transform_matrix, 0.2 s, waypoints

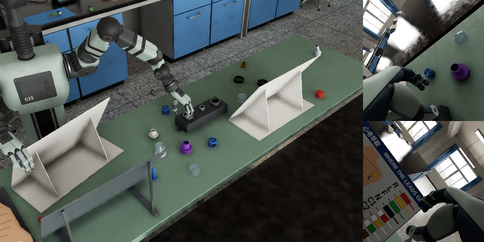R 619 -101 310, 33 13 -94, 87 35 35, 38, tips 13 14 104, 20 65 105, 5 64 105, -9 34 56. L 387 532 129, 1 -1 -100, -80 -60 0, 39, tips 13 -13 104, 20 -65 105, 6 -66 105, -9 -34 55. Base. Camera 1516 -28 1097, -70 35 -62, 44 90 0
right matrix: -0.375 0.868 0.326 0.619 0.927 0.350 0.133 -0.101 0.001 0.352 -0.936 0.310; gripper: 0.038; thumb: 0.013 0.014 0.104; index: 0.020 0.065 0.105; middle: 0.005 0.064 0.105; ring: -0.009 0.034 0.056
left matrix: 0.601 -0.799 0.006 0.387 -0.799 -0.601 -0.007 0.532 0.009 -0.001 -1.000 0.129; gripper: 0.039; thumb: 0.013 -0.013 0.104; index: 0.020 -0.065 0.105; middle: 0.006 -0.066 0.105; ring: -0.009 -0.034 0.055
base: 0.000 0.000 0.000

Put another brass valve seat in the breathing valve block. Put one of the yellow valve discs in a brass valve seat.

right matrix: -0.375 0.868 0.327 0.618 0.927 0.351 0.131 -0.101 -0.001 0.352 -0.936 0.310
left matrix: 0.601 -0.799 0.007 0.386 -0.799 -0.601 -0.008 0.532 0.011 -0.001 -1.000 0.129; gripper: 0.040; thumb: 0.013 -0.014 0.104; index: 0.020 -0.064 0.105; ring: -0.009 -0.034 0.056
base: -0.007 0.011 0.000
